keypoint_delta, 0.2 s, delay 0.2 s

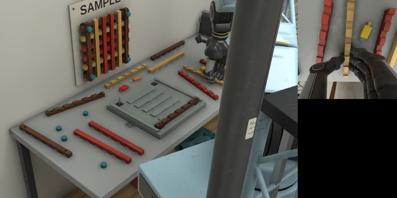R 284 812 1375, 2 100 3, 66 -4 75, 11, tips 0 -20 175, 30 16 178, 0 15 178, -30 15 178. Camera 1676, 1 56 83, 100 -2 0

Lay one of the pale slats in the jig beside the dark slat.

R500474499507500510492501492t500509497i500496498m500496498r500496499
